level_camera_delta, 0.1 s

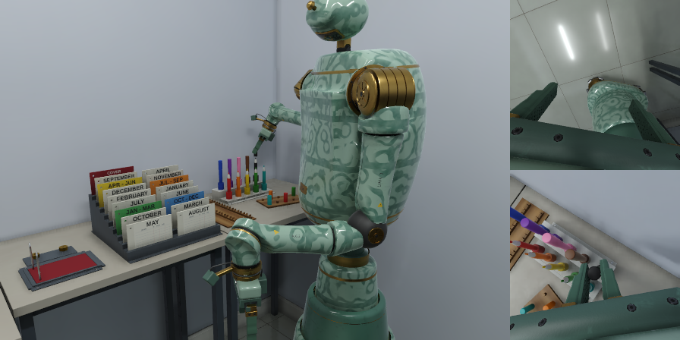R -2 327 1815, -50 87 3, 6 0 100, 17. L -23 547 793, 0 100 0, -18 0 98, 110. Base. Camera 1321, 0 23 97, 100 1 0

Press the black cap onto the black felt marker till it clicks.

R501513498500500500483 L500500500 B500500500
